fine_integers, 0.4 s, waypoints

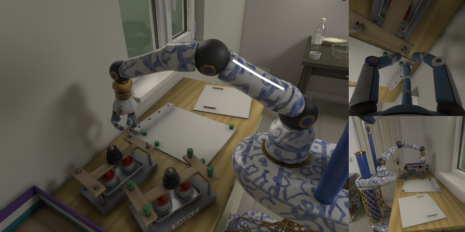R 647 149 180, 12 -2 -99, 98 -16 12, 28, tips 0 -22 146, 19 11 145, -18 11 145. Base. Camera 102 694 744, 41 -71 -58, -88 -47 -5
64729,14918,18031,23188,19770,1135,2772,0,-2242,14570,1919,1111,14539,-1806,1068,14526,0,0,0

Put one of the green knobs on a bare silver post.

67948,1675,9806,22484,19652,1839,3271,0,-2477,14670,2126,1219,14636,-2069,1195,14612,-2,18,2
